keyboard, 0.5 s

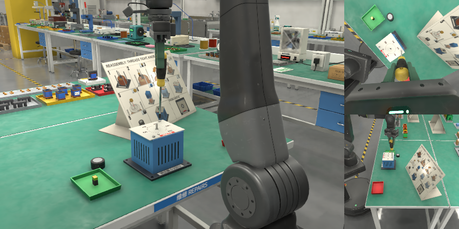R -36 169 965, 0 100 1, -16 -1 99, 31. Base. Camera 469, 0 32 95, 100 -1 0

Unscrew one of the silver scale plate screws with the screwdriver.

> a2 e61 j1 x9
